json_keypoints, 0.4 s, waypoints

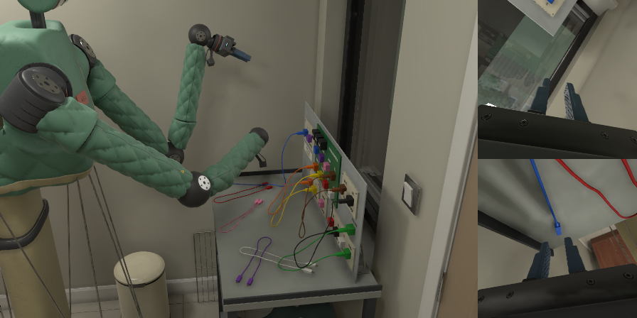R 637 344 55, -51 20 -84, -37 -93 1, 24. L 715 423 529, 88 2 -47, -20 92 -34, 24. Base. Camera 501 -1434 983, 8 90 -44, 99 -10 -2
{"right": {"points": [698.1, 320.2, 155.7, 645.0, 364.4, 55.1, 628.8, 323.0, 55.3]}, "left": {"points": [609.6, 421.0, 585.8, 710.8, 443.9, 521.6, 719.8, 403.0, 536.7]}, "base": [0.0, 0.0, 0.000]}

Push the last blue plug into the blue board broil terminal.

{"right": {"points": [698.7, 317.5, 155.8, 645.6, 361.7, 55.1, 629.3, 320.4, 55.4]}, "left": {"points": [609.6, 418.5, 586.6, 710.8, 441.3, 522.3, 719.8, 400.5, 537.4]}, "base": [0.7, 0.0, -0.001]}
